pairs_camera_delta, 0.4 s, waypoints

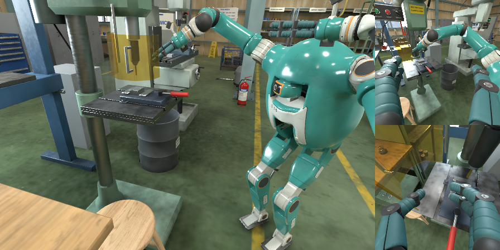R -130 -282 859, -82 53 21, -6 -45 89, 45, tips 0 -32 146, 12 30 147, -12 30 146. L 302 -287 624, -67 -28 69, 74 -23 63, 126, tips 0 75 145, 12 -74 147, -12 -74 147. Camera 1241, 3 -90 -44

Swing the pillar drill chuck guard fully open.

R: position x=-27 y=+24 z=-49 rotation rx=-0.2 ry=+7.1 rz=+3.9 grip=+1 thumb thumb_x=+0 thumb_y=+0 thumb_z=-1 index index_x=+0 index_y=-1 index_z=-1 middle middle_x=+0 middle_y=-1 middle_z=+0 | L: position x=+0 y=+0 z=+0
